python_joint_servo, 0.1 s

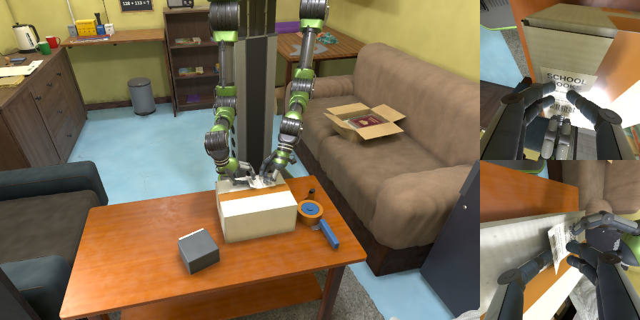R joints 28 7 92 9 -102 -104, 487 -301 181, 15 74 -66, 14 65 75, 19, tips 0 -19 146, 12 17 147, -12 17 146. L joints -40 23 70 6 -54 -141, 493 -230 171, -25 -44 -86, 96 -21 -18, 16, tips 0 18 146, 12 -15 146, -12 -14 146. Torso joints 549. Base. Camera 1362 -712 956, -75 32 -58, 40 92 -2
right.servo_j([0.481, 0.130, 1.605, 0.149, -1.776, -1.816])
right.gripper.move(0.019)
right.move_thumb(0.000, -0.019, 0.146)
right.move_index(0.012, 0.017, 0.147)
right.move_middle(-0.012, 0.017, 0.146)
left.servo_j([-0.702, 0.398, 1.219, 0.103, -0.938, -2.463])
left.gripper.move(0.016)
left.move_thumb(0.000, 0.018, 0.146)
left.move_index(0.012, -0.015, 0.146)
left.move_middle(-0.012, -0.014, 0.146)
torso.move(0.549)
base.move(0.000, 0.000, 0.000)

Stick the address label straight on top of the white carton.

right.servo_j([0.535, 0.152, 1.601, 0.137, -1.798, -1.869])
right.gripper.move(0.020)
right.move_thumb(0.000, -0.019, 0.144)
right.move_index(0.012, 0.021, 0.147)
right.move_middle(-0.012, 0.021, 0.146)
left.servo_j([-0.700, 0.399, 1.204, 0.100, -0.936, -2.464])
left.gripper.move(0.024)
left.move_thumb(0.000, 0.026, 0.148)
left.move_middle(-0.012, -0.015, 0.146)
